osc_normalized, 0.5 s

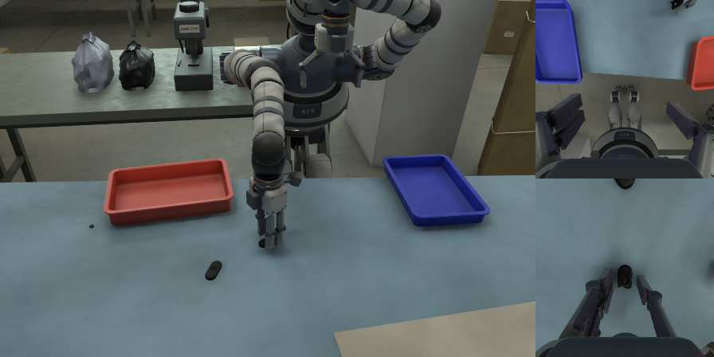R 592 -182 27, 0 0 -100, -88 -47 0, 39. L 344 -1 281, 0 0 -100, 0 -100 0, 120. Camera 1361 -265 722, -82 9 -57, 11 99 0

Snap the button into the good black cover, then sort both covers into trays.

[-0.001, 0.000, -0.073, 0.000, 0.000, 0.000, 0.36, 0.000, 0.000, 0.000, 0.000, 0.000, 0.000, -1.00]
